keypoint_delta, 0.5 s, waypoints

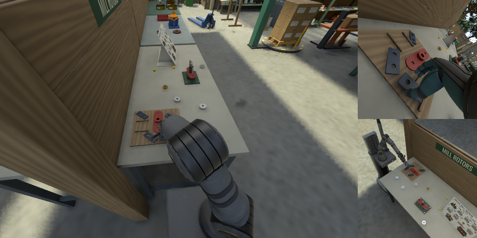R -85 621 435, 0 100 -1, -26 1 96, 45, tips 13 11 104, 18 68 105, 4 68 105. Base. Head -6 49. Camera 670, 0 75 66, 100 0 0

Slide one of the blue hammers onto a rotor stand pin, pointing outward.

R499525501501499498501500498t499500500i500500500m500500500 B500500500 E499500
